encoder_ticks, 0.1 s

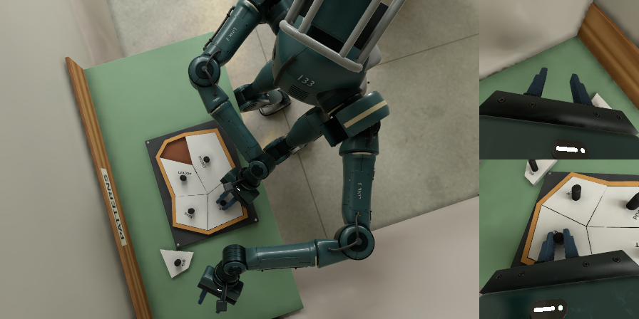R joints 89 -19 -98 76 -137 81 91, 476 223 33, 73 15 -67, 21 -98 0, 18. L joints 103 56 -106 83 -129 64 71, 648 451 106, 64 43 -64, 55 -84 -1, 46. Torso joints 293. Base. Camera 438 234 1154, -7 -9 -99, -86 51 1
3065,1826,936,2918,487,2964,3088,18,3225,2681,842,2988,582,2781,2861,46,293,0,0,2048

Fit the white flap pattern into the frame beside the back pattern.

3063,1826,935,2917,486,2964,3088,46,3225,2681,842,2988,582,2781,2860,46,293,0,0,2048
